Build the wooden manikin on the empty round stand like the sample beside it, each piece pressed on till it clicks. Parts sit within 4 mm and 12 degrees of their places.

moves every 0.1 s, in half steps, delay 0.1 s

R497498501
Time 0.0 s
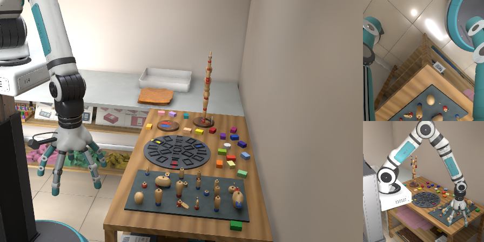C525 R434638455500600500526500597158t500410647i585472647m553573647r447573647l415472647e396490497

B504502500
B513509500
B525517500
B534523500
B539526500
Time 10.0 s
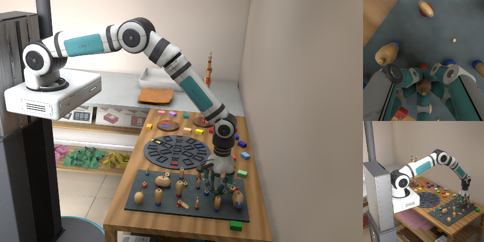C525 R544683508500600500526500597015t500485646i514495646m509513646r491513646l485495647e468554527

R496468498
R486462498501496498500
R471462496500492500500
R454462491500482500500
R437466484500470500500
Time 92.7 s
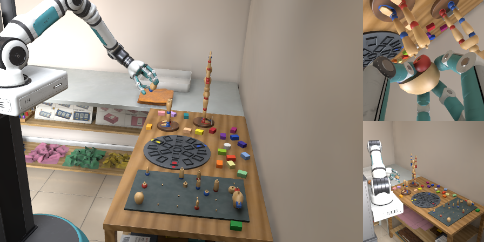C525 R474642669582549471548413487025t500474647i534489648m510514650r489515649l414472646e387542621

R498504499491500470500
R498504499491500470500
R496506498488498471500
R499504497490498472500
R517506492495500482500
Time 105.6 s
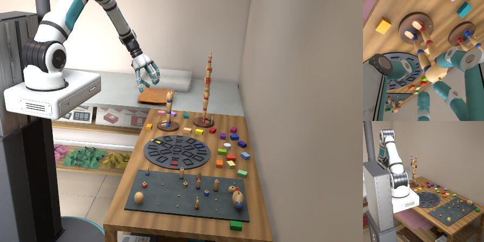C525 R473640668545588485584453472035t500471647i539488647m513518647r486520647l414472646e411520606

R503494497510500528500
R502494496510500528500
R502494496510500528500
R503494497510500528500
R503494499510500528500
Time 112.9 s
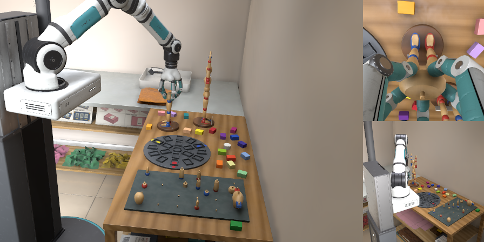C525 R496654661501600501584499554038t500473646i523491645m518526647r487517644l469495646e437532600

R497490497
R498490495
Ri488507493r507491494l519499492
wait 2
R497492497t500506497i494504497m494490496r503495497l510499497
Rt500499500i499500500m500499500r501500500l501500500
R497494497i501500500m500501500r500501500l499500500
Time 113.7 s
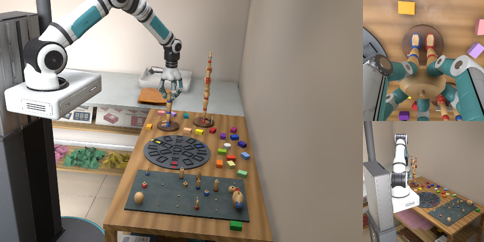C525 R496653661500600501584499554039t500472646i523490645m519527648r487518644l470496646e437531600

Rt500499500
Rt500499500i501500500m500500499r499500500l499499500
Rt500499500r499500500
Rt500495500i505499500m502502499r496504500l496497500
Rt500491500i510498501m505505499r492510501l493494500
Rt500490500i512498501m506507499r491512501l492493500
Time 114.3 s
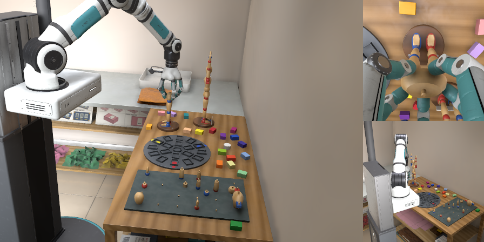C525 R496653660500600500584499554047t500468646i527489645m521530647r485521645l467495646e437531600

Rm503503499r493509501l495494500
Rr496506501l498497500
Ri503500500m499498500
hold
R498496499l500499500
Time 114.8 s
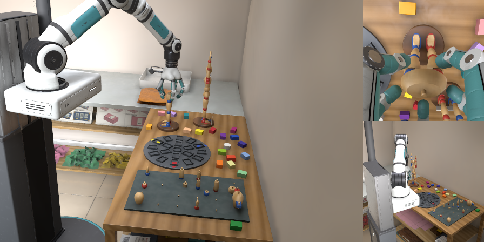C525 R496653660500600500584499554065t500460646i538487646m524533646r476532646l461488646e437531600

R498486499
R498470499
R496456498
R497448497
R504452486
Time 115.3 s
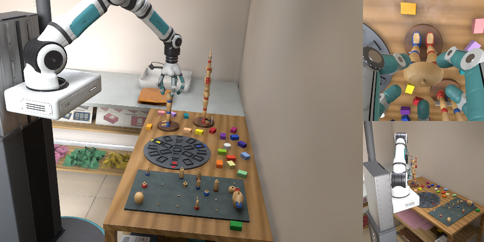C525 R496644660501600501584499554064t500460646i538487646m524533646r476533646l461487646e435527598

R512466466
R523478442
R531484418
R537486405
R539490399
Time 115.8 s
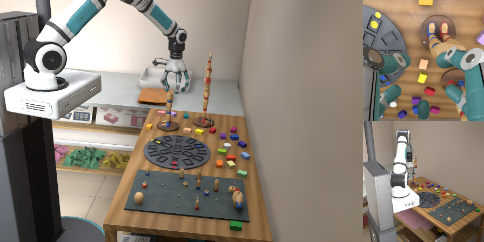C525 R504638641500600501584499554064t500460646i539487646m524533646r476533646l461487646e436521588

R540496397
R540500397
R539506399
R539508399498502499500
R539510399
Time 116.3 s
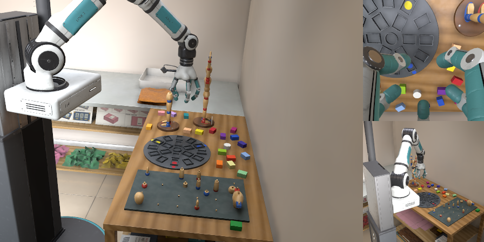C525 R514640616500600501585499553064t500460646i539487646m524533646r476533646l461487646e440518576

R539512399
R537516398
R539520399
R538520401
R538522401
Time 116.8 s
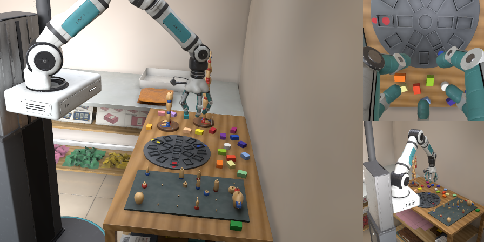C525 R526645588500600500585500553064t500460646i538487646m524533646r476533646l461487646e447520565

R538522401498502499500
R538524401
R537526403
R537526403500500500500
R537526403
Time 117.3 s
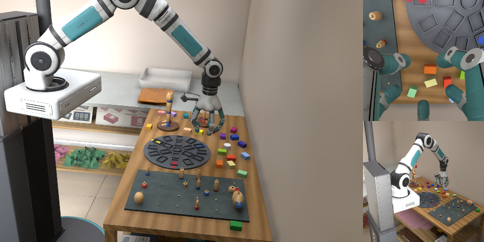C525 R537652561500600500585500552064t500460646i539487646m524533646r476533646l461487646e456528554

R538526401
R538528401
R537528403498502499500
R537528403
R537528403
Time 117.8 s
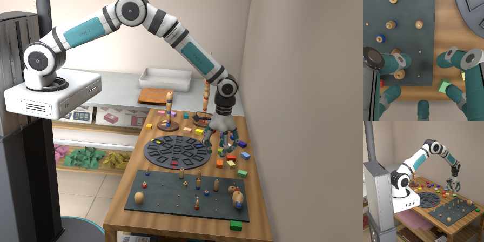C525 R548660535499600500586501552064t500460646i538487646m524533646r476533646l461487646e464540542

R535528402
R537528403
R537526405
R535524408
R530520419
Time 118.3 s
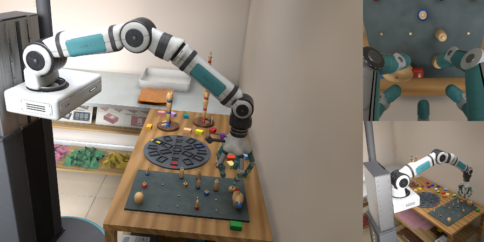C525 R558668509499600500586501552064t500460646i538487646m524533646r476533646l461487646e470560529

R525516437
R516514459
R504520480
R500518496
R497508501
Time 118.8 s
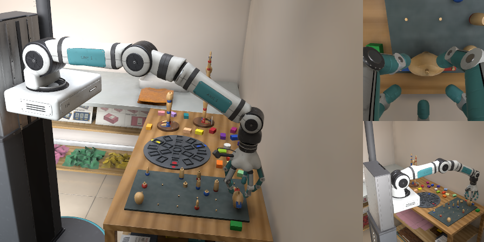C525 R562674499500600500586501552064t500460646i538487646m524533646r476533646l461487646e471573524

hold
hold
hold
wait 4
R500506504
R503516508
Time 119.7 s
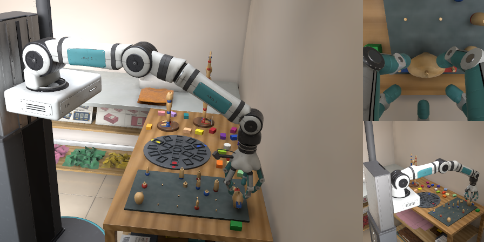C525 R562674499500600499586500552064t500460646i538487646m524533646r476533646l461487646e471574525

R501524507
R497528501
R496528498
R496524498
R498516499
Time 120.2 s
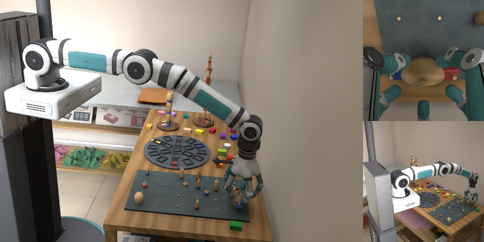C525 R563681500500600500586501552064t500460646i538487646m524533646r476533646l461487646e472581525

R497510501
R496504500
R496500498
hold
hold
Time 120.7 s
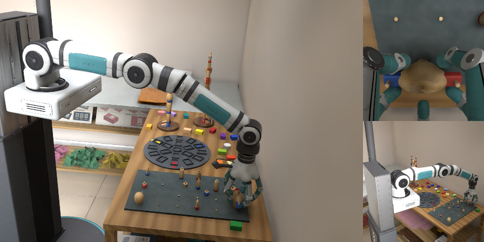C525 R563684500500600499586500552064t500460646i538487646m524533646r476533646l461487646e472583525

Rt500501500i499500500m499499500r501499500l501500500
Rt500504500i496501500m497496500r503496500l504501500
Rt500508500i493502500m495493500r505494500l508502500
Rt500510500i490503500m494492500r506492500l510503500
Rt500511500i489504500m493491500r507491500l511504500
Rt500498500i492503500m493490500r507491500l511504500
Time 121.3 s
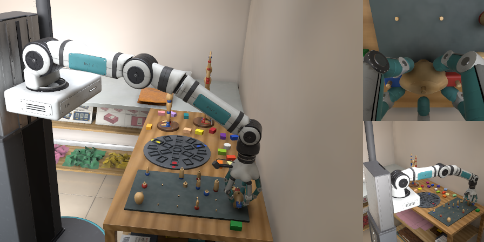C525 R563683500500600499586501552045t500468647i531490647m517526648r483523647l470491647e472583525

Ri502499500m501500500r507490500
Ri502499499r507490500l500498499
Rt500507498i492503497m497493497r501498498l506500497
Rt500513497i483506494m491486494r503495495l511502495
Rt500517495i477508491m488482491r506491491l518505492
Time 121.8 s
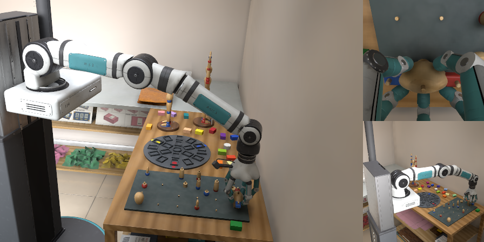C525 R563684500500600500586501552039t500467647i531490647m515525647r489516645l472493647e472583525

Rt500516494m489481491r508489492l520504491
R498496499i479507491m493481491r507490493
R498484499503500499500m495481492l518501492
R497472501m496481492r506491494
R498464506
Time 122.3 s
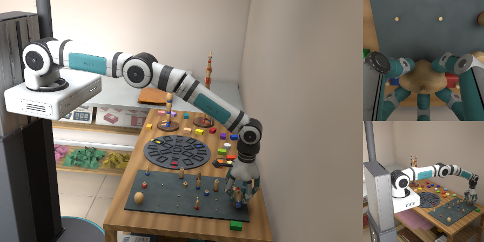C525 R563680500500600501586500551035t500467647i530490647m511524646r489515644l474495646e471580525

R497464516
R496464535i479508490m497481492l518500492
R494464554
R494470569
R493482573m498480492r505492495
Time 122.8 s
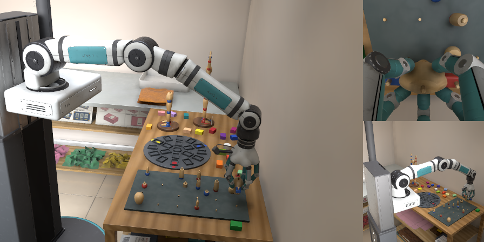C525 R563672512500600500586500552035t500467647i530490647m512524646r490515644l474495646e472567530

R494496560
R494506543
R495512522
R496516505
Rt500516493i479509489m499480492r504493496l518499492
